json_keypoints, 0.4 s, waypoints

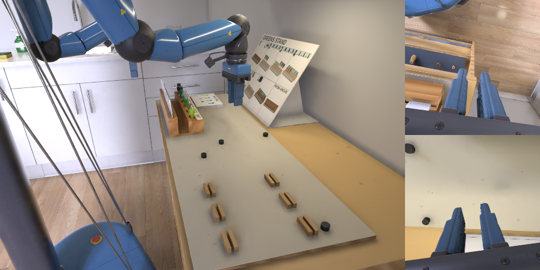R 563 -210 101, 0 0 -100, 15 99 0, 25. L 404 265 134, 0 -1 -100, 37 93 -1, 19. Base. Camera -3 -861 387, 50 75 -43, 83 -56 -3
{"right": {"points": [563.3, -210.2, 221.2, 559.7, -232.2, 101.2, 566.3, -187.9, 101.2]}, "left": {"points": [404.3, 266.3, 253.9, 411.5, 282.7, 133.7, 397.2, 246.6, 134.2]}, "base": [0.0, 0.0, 0.000]}

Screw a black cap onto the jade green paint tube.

{"right": {"points": [580.0, -303.1, 192.6, 592.9, -321.8, 72.6, 567.7, -284.7, 72.6]}, "left": {"points": [404.5, 266.3, 253.9, 411.5, 282.7, 133.6, 397.3, 246.6, 134.1]}, "base": [-0.1, -0.1, 0.000]}
